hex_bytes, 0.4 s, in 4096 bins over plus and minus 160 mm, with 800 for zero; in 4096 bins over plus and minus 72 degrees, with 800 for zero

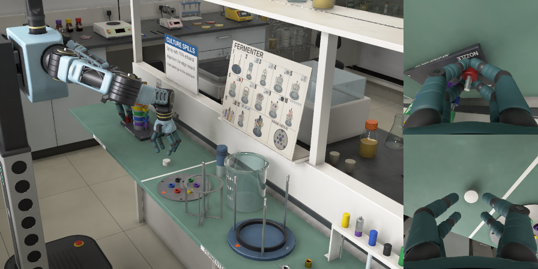R -146 858 1791, 0 100 0, 87 0 -49, 36, tips 19 -26 131, 19 26 131, -19 26 131, -19 -26 131. L -357 886 2208, 32 94 -15, -5 17 98, 0, tips 19 6 131, 19 -7 131, -19 -7 131, -19 6 131. Base. Camera 925, 0 41 91, 100 0 0

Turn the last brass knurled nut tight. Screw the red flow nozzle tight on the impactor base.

800800800800800800AC88008008008008008008008008008008008008027FD80280C7FAD73FFF7FC71574980093E6C68009376B98006CA6B3800800800
